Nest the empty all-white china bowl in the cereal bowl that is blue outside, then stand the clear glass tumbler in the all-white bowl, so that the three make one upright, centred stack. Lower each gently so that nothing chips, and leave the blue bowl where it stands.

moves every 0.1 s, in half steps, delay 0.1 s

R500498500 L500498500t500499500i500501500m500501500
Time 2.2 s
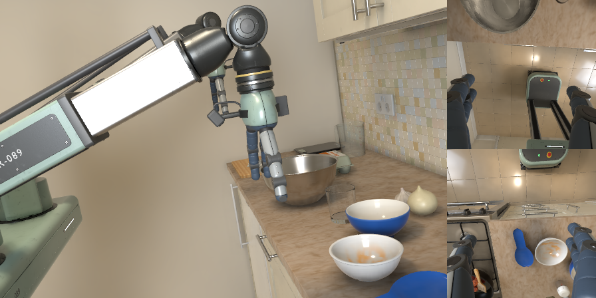C510 R513544421500600500489500599126t500425646i512574647m488574647e489491422 L495523569500600500511500401126t500575645i512426647m488426647e475473559

L503504491501504499500t500488500i500512500m500512500
L508512477503512497500i500512500m500512500
L514522459504522496500t500489500i500511500m500511500
L521532440507532493500t500493500i500511500m500511500
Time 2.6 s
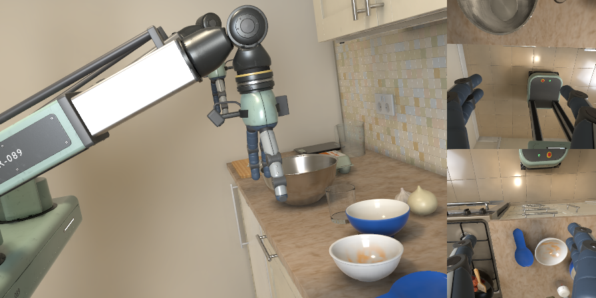C510 R513544421500600500489500599126t500425646i512574647m488574647e489491422 L496525567501600501508501400110t500564646i512437647m488437647e475473558

L526540429508538491500t500494500i500511500m500511500
L529544420508542488500t500495500i500511500m500511500
L530546419508542488500t500494500i500511500m500511500
L532548417508544488500t500493500i500511500m500511500
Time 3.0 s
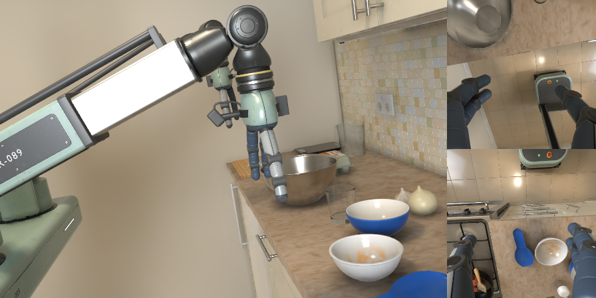C510 R513544421500600500489500599126t500425646i512574647m488574647e489491422 L501532555507600505485506401090t500557646i512450647m488450647e475479546

L532548417508544488500t500492500i500511500m500511500
L532548417508544488500t500491500i500512500m500512500
L530548419508544488500t500491500i500512500m500512500
L530546419510544487500t500491500i500511500m500511500
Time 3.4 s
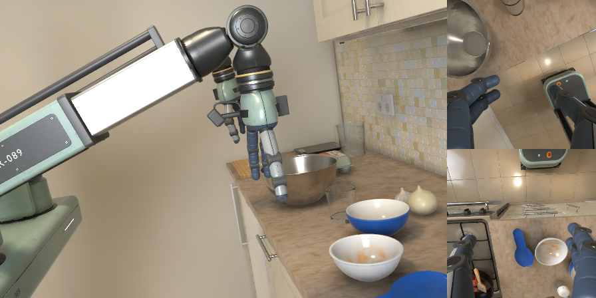C510 R513544421500600500489500599126t500425646i512574647m488574647e489491422 L507540541515599507461512409067t500547646i512463647m488463647e475487533

L530546419510544487500t500492500i500505500m500505500
L530546419508544488500t500489500i500504500m500504500
L530548419510544490500t500488499
L530548419510544490500t500496499i500505499m500505499
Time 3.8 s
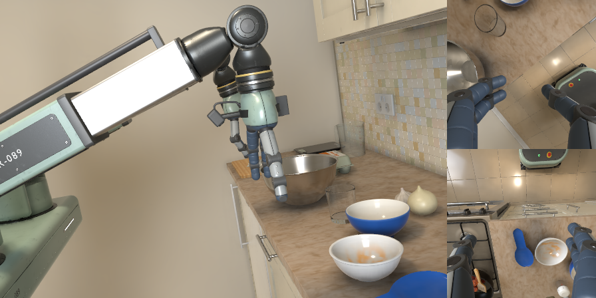C510 R513544421500600500489500599126t500425646i512574647m488574647e489491422 L512549527523597508440521423048t500536646i512471647m488471647e474495521

L530548419508544488500t500488497i500511497m500511497
L530546419508544488500t500498500i500499500m500499500
L530546419508544488500i500497501m500497501
L530546419508544488500t500502501
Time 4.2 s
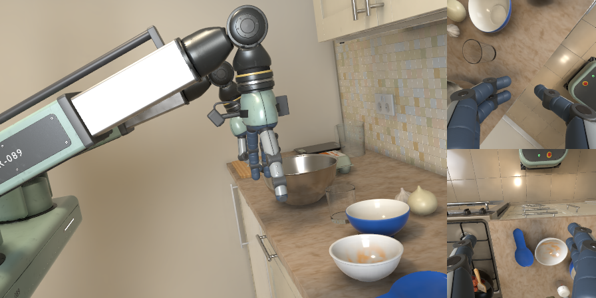C510 R513544421500600500489500599126t500425646i512574647m488574647e489491422 L518557513531595506424529442034t500527645i512476646m488476646e475504510

L532548420508544488500
L532548420508544488500i500499500m500499500
L532548420508544488500
L530548419508544488500
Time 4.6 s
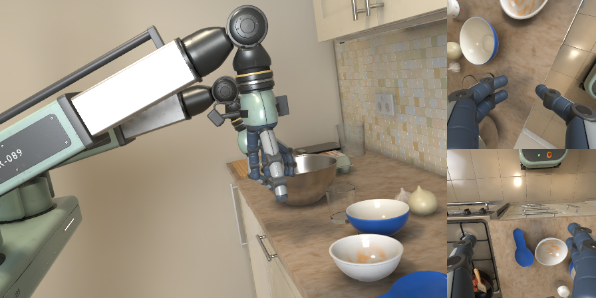C510 R513544421500600500489500599126t500425646i512574647m488574647e489491422 L524565499538592502414537466039t500529645i512473647m488473647e476512501

L532548420508544488500
L530548419508544488500
L533548418508544488500
L533550413508542488500
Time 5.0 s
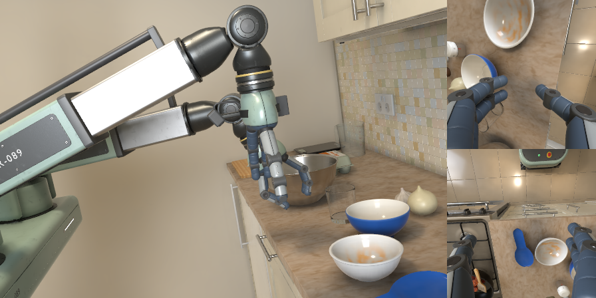C510 R513544421500600500489500599126t500425646i512574647m488574647e489491422 L530574485544590496410543491039t500529645i512472647m488472647e478520492

L536550410510540490500
L536550407508536491500
L533546416507530493500
L526536431503522494500
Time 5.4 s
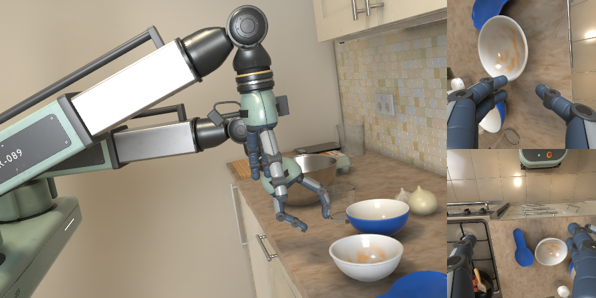C510 R513544421500600500489500599126t500425646i512574647m488574647e489491422 L536583469547588490414548514039t500529645i512472647m488472647e482528482

L517524456501514496500
hold
hold
L499498499
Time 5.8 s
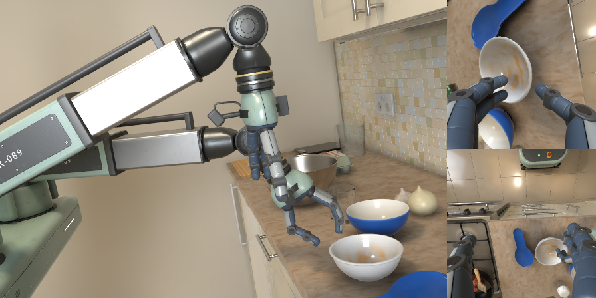C510 R513544421500600500489500599126t500425646i512574647m488574647e489491422 L539587462548587488416550522039t500529645i512472647m488472647e486533476

hold
L500498500
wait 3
L500496503
hold
hold
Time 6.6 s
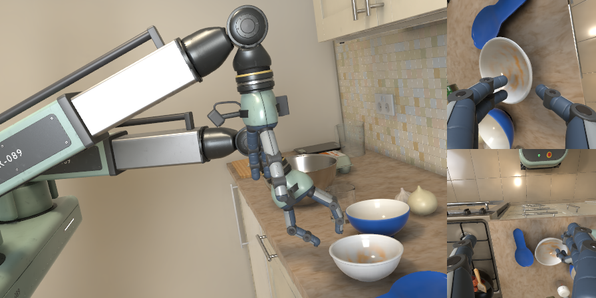C510 R513544421500600500489500599126t500425646i512574647m488574647e489491422 L540587462548587487416550522039t500529645i512472647m488472647e486533476

hold
L503512500t500493500i500508500m500508500
L506528500t500488500i500513500m500513500
L508540500t500489500
L510544498t500493498i500506498m500506498
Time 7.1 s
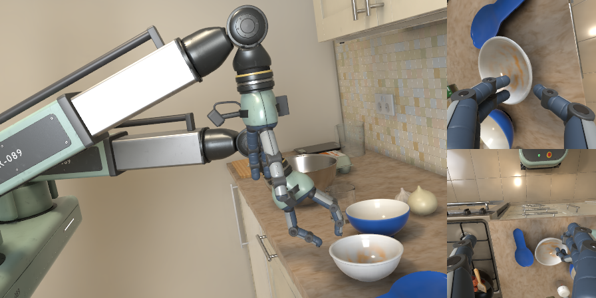C510 R513544421500600500489500599126t500425646i512574647m488574647e489491422 L540589462548587487416550522028t500523645i512478647m488478647e486535476

L510542498t500497500i500503499m500503499
L507538498t500493498i500507498m500507498
L506524500t500500501i500500501m500500501
Lt500495498i500504499m500504499
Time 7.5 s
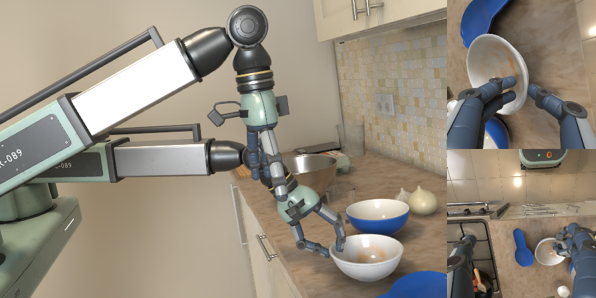C510 R513544421500600500489500599126t500425646i512574647m488574647e489491422 L542596462548587487416550522012t500515645i512486646m488486646e488541475

Lt500503501i500497501m500497501
Lt500498501i500503501m500503501
hold
Lt500497500i500504500m500504500
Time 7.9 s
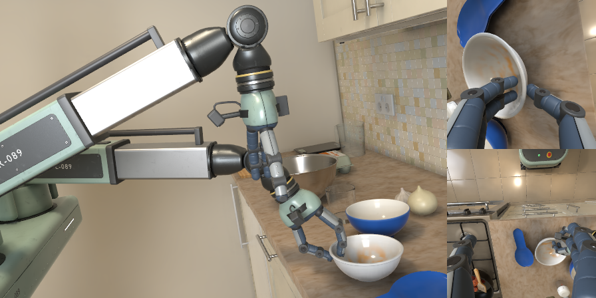C510 R513544421500600500489500599126t500425646i512574647m488574647e489491422 L542598462548587487416550522009t500514645i512487647m488487647e488542475

Lt500496500i500505500m500505500
Lt500501500i500505500m500505500
Li500505500m500505500
Lt500494498i500504498m500504498
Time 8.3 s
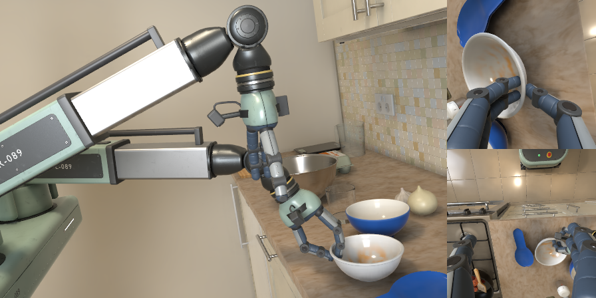C510 R513544421500600500489500599126t500425646i512574647m488574647e489491422 L542598462548587487416550522003t500513645i512493647m488492647e488542475

Lt500483492i500511494m500511494
Lt500474485i500518489m500518489
Lt500473484i500520489m500521488
hold
hold
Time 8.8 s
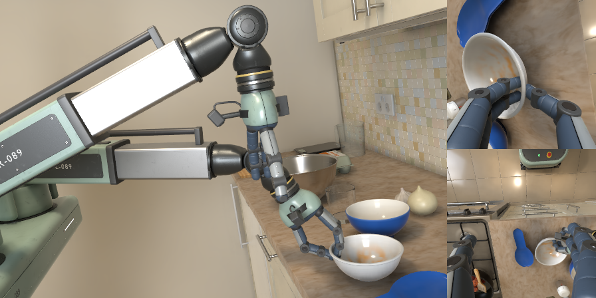C510 R513544421500600500489500599126t500425646i512574647m488574647e489491422 L542598462548587487416550522000t500509644i512495646m488494646e488542475

L500482500
L500466500
L500448500
L499434501
L499414501500498500500
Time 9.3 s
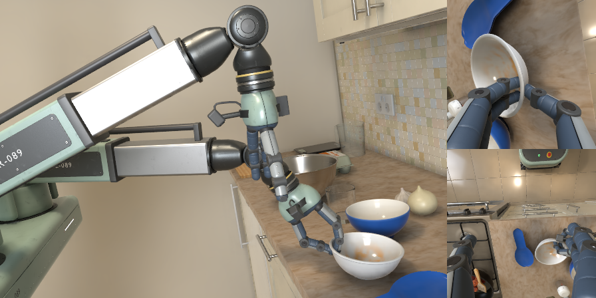C510 R513544421500600500489500599126t500425646i512574647m488574647e489491422 L542594461548587487416550522000t500509644i512494646m488494646e488539475

L499400504500496500500t500477487i500522487m500523487
L505400513501494501500
L512410525501494501500
L524430547500492503500
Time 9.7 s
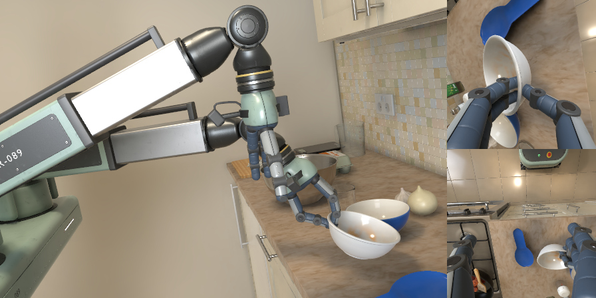C510 R513544421500600500489500599126t500425646i512574647m488574647e489491422 L542579462548587488415549520000t500508643i512493647m488493647e489526475

L533450570500488503500
L544472591499486504500
L551486603500484506500
L554494612502484504500
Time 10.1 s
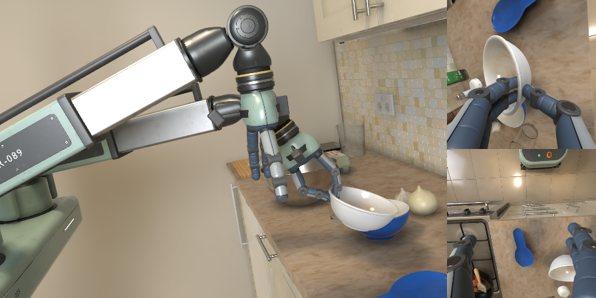C510 R513544421500600500489500599126t500425646i512574647m488574647e489491422 L547569472546588491413547515000t500508643i512493647m488493647e494518482

L554496612502484504500
L552496607502484504500t500478488
L548496598502486504500
L538496580500490503500
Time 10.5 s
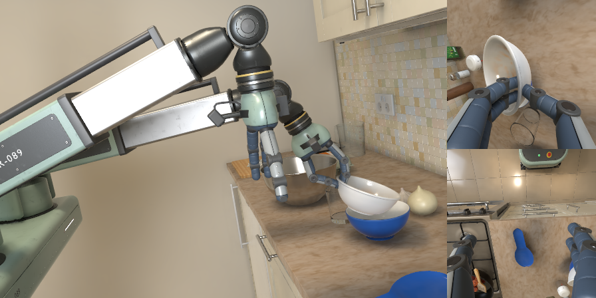C510 R513544421500600500489500599126t500425646i512574647m488574647e489491422 L557569491544590496410544507000t500508643i512493647m488493647e505516496

L529498560501492501500
L515498536
hold
hold
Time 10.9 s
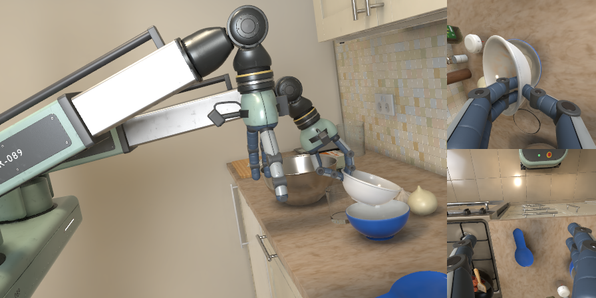C510 R513544421500600500489500599126t500425646i512574647m488574647e489491422 L562569503542591499409542502000t500508643i512493647m488493647e511516504

hold
hold
hold
Lt500479489i500523486m500524486
L499494499
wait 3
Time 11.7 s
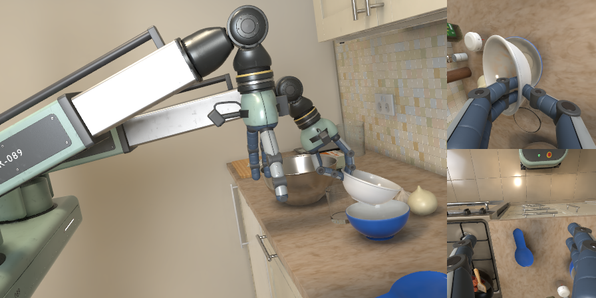C510 R513544421500600500489500599126t500425646i512574647m488574647e489491422 L562569503542591499409542502000t500508643i512494647m488493647e512516504

L499518499498500493500
L499540499497500489500
L499568499498500484500
L500578500500500486500
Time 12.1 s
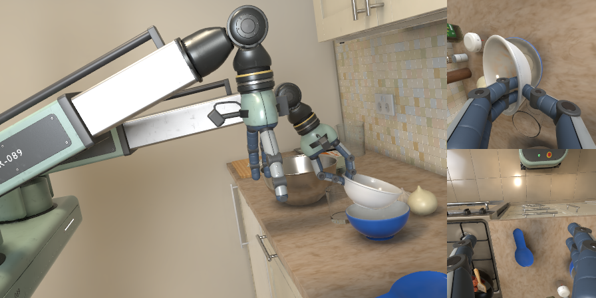C510 R513544421500600500489500599126t500425646i512574647m488574647e489491422 L562573503545589498411545502000t500508643i512494647m488493647e510519504

L499576499
L499560499500500494500
L497540500
L497528500t500484493i500518490m500519490
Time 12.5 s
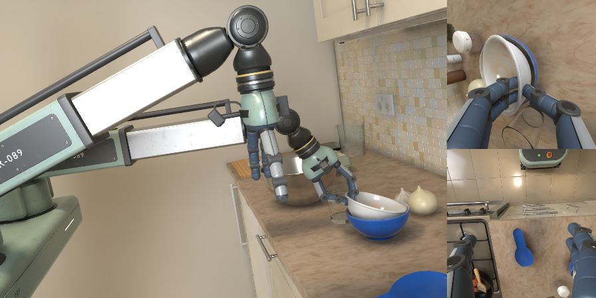C510 R513544421500600500489500599126t500425646i512574647m488574647e489491422 L563586503550587499413550502000t500508643i512494647m488493647e507531504

L499514501500500500500t500495498i500507497m500507497
Lt500501500i500499500m500499500
Lt500503500i500497500m500497500
Lt500504500i500495500m500495500
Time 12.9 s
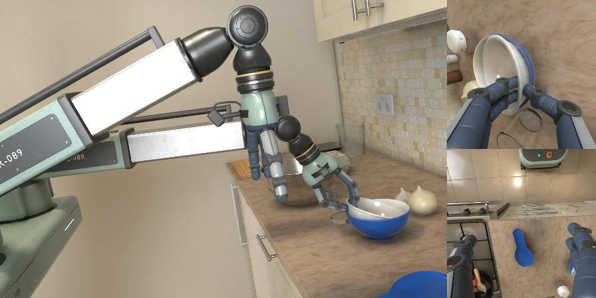C510 R513544421500600500489500599126t500425646i512574647m488574647e489491422 L563589503550587499413550502001t500510644i512492647m488491647e507535504

hold
Lt500502500
Li500496500m500497500
L497496500t500501501
L497484500t500502501
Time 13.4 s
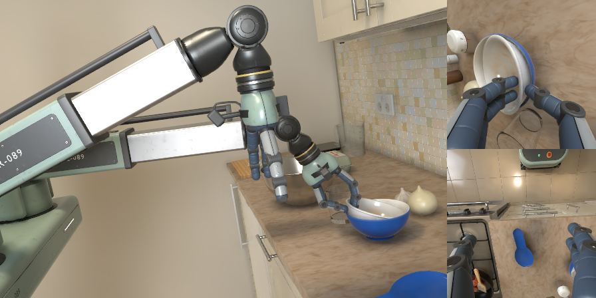C510 R513544421500600500489500599126t500425646i512574647m488574647e489491422 L563589503550587499413550502009t500513644i512487647m488487647e507535504

L494470500t500502501
L486470500
L479482499t500501501
L482500499
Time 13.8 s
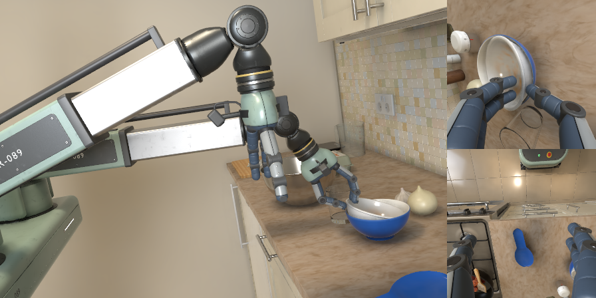C510 R513544421500600500489500599126t500425646i512574647m488574647e489491422 L562585503550587499413550502013t500515645i512485647m488485647e506532504

L489514500
L497524500
L499526501
L500530500
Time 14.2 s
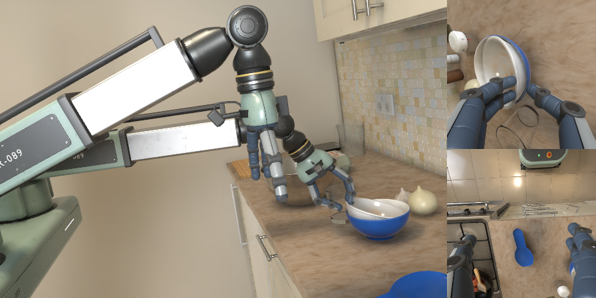C510 R513544421500600500489500599126t500425646i512574647m488574647e489491422 L559587503550587499413550502014t500516646i512485647m488485647e504533504

L500534500
L500530500i500501500
L500514500
Li500502499m500500499
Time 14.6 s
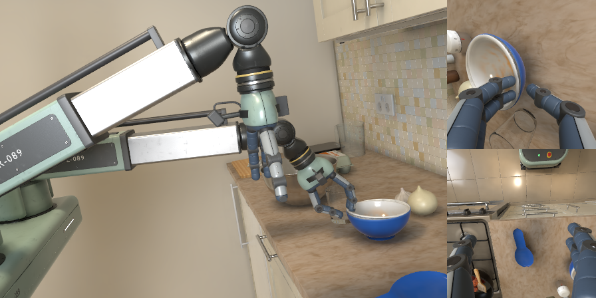C510 R513544421500600500489500599126t500425646i512574647m488574647e489491422 L559591503550587499413550502014t500516646i512484647m488485647e504537504

hold
L500498500
Li500502499
L500486500
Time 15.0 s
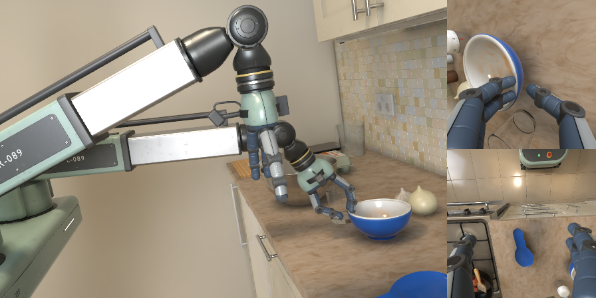C510 R513544421500600500489500599126t500425646i512574647m488574647e489491422 L559592503550587499413550502014t500516646i512484647m488485646e504537504

L499466501
L499446504497496500500t500512500i500489500m500488501
L500438511492492500500t500524500i500476501m500476501
L503446523483486500500t500534500i500465501m500469501
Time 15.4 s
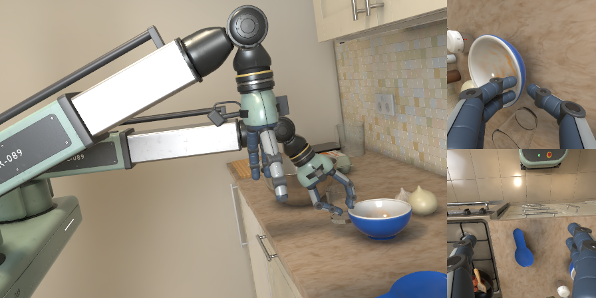C510 R513544421500600500489500599126t500425646i512574647m488574647e489491422 L559588503550587499413550501017t500518646i512484646m488483646e504534504

L507460534476478499500t500536500i500463500m500464500
L507474539470472499500t500525499m500474499
L507480542467470499500
L508482544466468498500
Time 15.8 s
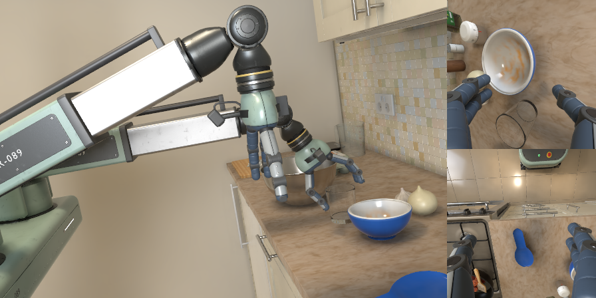C510 R513544421500600500489500599126t500425646i512574647m488574647e489491422 L560580508550586494414549485096t500558646i512444648m488445648e504528511

L508482544466468498500
L508484544467468499500
L507484545467470499500
L507484545467470499500
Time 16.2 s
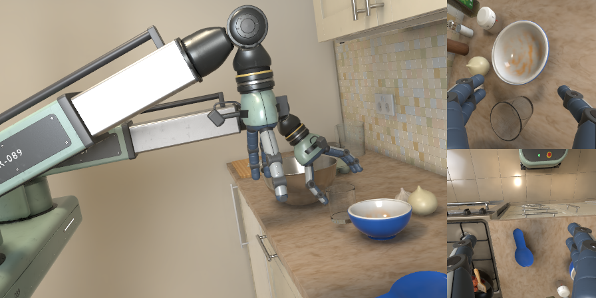C510 R513544421500600500489500599126t500425646i512574647m488574647e489491422 L562577515553584486420544460105t500562645i512439647m488439647e504527521

L507484545466470498500
L508482544466468498500
L507484545467468499500
L507484542467468499500
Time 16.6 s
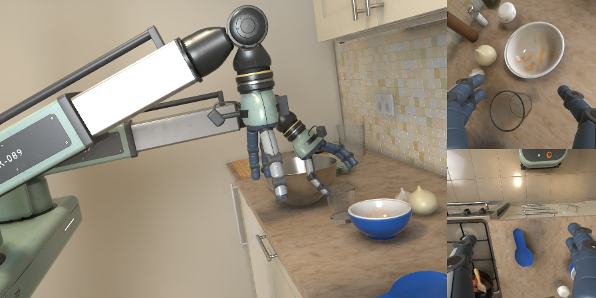C510 R513544421500600500489500599126t500425646i512574647m488574647e489491422 L563575522557580480429535438105t500562645i512439647m488439647e504526530

L505484544467470499500
L507488542466470498500
L507498542466470498500
L507514539467470499500
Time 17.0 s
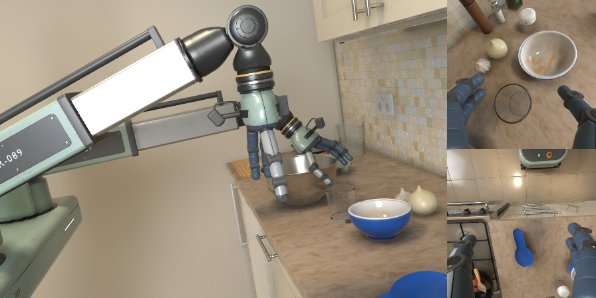C510 R513544421500600500489500599126t500425646i512574647m488574647e489491422 L564572530561575476443521421105t500562645i512439647m488439647e503527539

L507530539470470499500
L505538532473474499500
L504536525479480499500
L502524518487486499500
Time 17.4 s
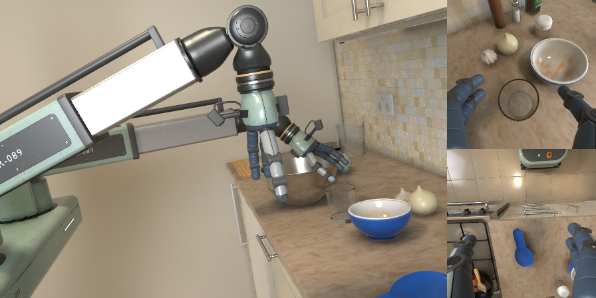C510 R513544421500600500489500599126t500425646i512574647m488574647e489491422 L566576536566570473458505410105t500562645i512439647m488439647e501533546

hold
hold
hold
hold
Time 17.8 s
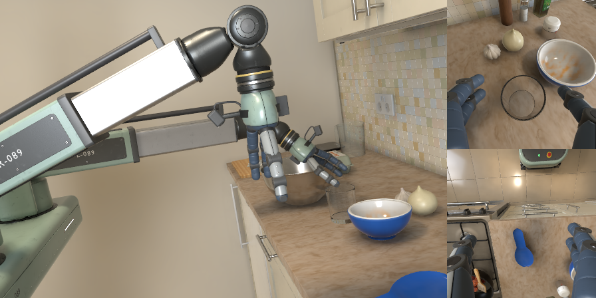C510 R513544421500600500489500599126t500425646i512574647m488574647e489491422 L566580538568568473463500407105t500562645i512439647m488439647e501537548

L499514499t500494500i500504500m500505500
L499530499
L497544497i500504500m500505500
L497548497i500505500m500505500
L497546497t500499500
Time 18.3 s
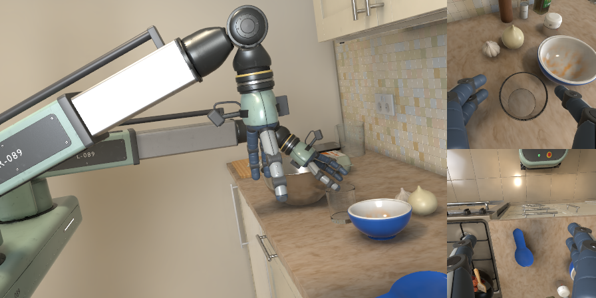C510 R513544421500600500489500599126t500425646i512574647m488574647e489491422 L566584538568568473463500407096t500557645i512443647m488444647e501540547

L499540499t500502500i500499500m500501500
L499528499t500496500i500504500m500504500
Lt500497500i500502500m500501500
Lt500493500i500506500m500506500
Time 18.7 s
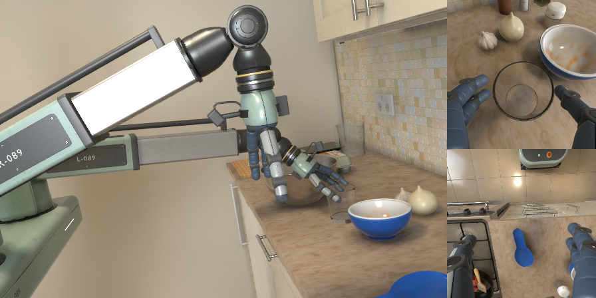C510 R513544421500600500489500599126t500425646i512574647m488574647e489491422 L566591538568568473463500407093t500556645i512445647m488447647e500546547

Lt500497500
Lt500490500i500512500m500512500
Lt500491500i500511500m500505500
Lt500496500i500505500m500505500
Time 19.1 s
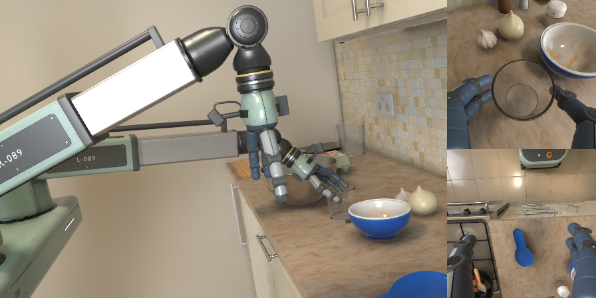C510 R513544421500600500489500599126t500425646i512574647m488574647e489491422 L566592538568568473463500407079t500549645i512452647m488454647e500547547

Lt500503500m500501500
Lt500495500i500506499m500507499
Lt500486499i500512499m500513499
Lt500480498i500515498m500515498
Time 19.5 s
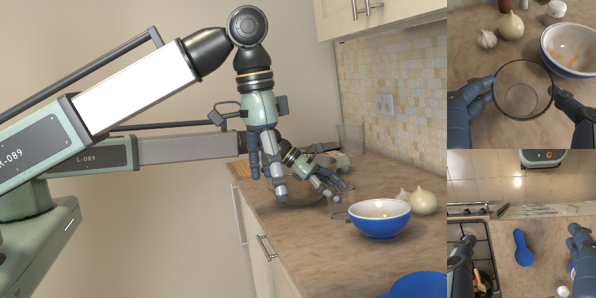C510 R513544421500600500489500599126t500425646i512574647m488574647e489491422 L566592538568568473463500407073t500548646i512457646m488458646e500547547

Lm500514499
Lt500478497i500518498m500518498
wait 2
L499478501499498499500
L499454501
L499424501500496500500
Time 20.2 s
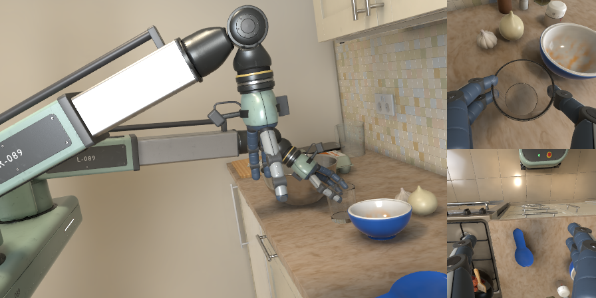C510 R513544421500600500489500599126t500425646i512574647m488574647e489491422 L566591538568568473464500407070t500546645i512459646m488459646e500547547

L498404496500494500500
L504404484500490500500
L510412469500488500500
L521438440500482500500
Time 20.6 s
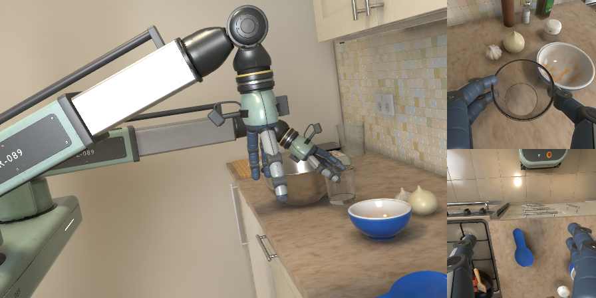C510 R513544421500600500489500599126t500425646i512574647m488574647e489491422 L566576537569568476467500405070t500546645i512459646m488459646e500535545

L530462416500476500500
L537482394499472499500
L541490387499472499500
L541494387499472499500
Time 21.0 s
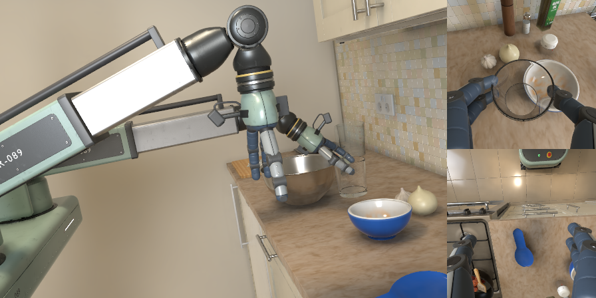C510 R513544421500600500489500599126t500425646i512574647m488574647e489491422 L572570523571568486481500402070t500546645i512459646m488459646e503528531

L538496396500474500500
L530496416501480499500
L522496439501486499500
L512496464499492499500
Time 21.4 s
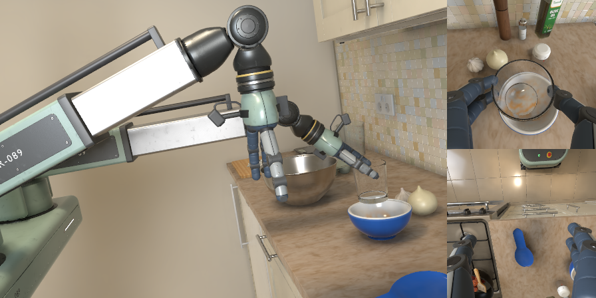C510 R513544421500600500489500599126t500425646i512574647m488574647e489491422 L578570506573568496495500400070t500546645i512459646m488459646e508528510

hold
hold
L497496500500500500500
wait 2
L500516500
